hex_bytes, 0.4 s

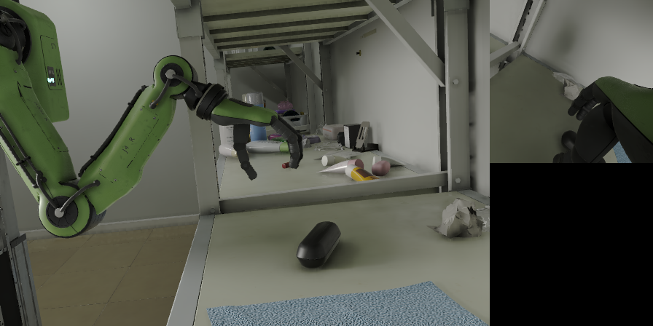R 35 132 761, 23 97 0, 96 -23 -15, 61, tips 15 9 124, 21 84 126, 4 86 125, -12 85 122. Camera 261, -2 16 99, 100 10 0

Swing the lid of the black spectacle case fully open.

5059A99E95B6886A0A8317F98047F77FF7D67F98017A77FA8007EF800
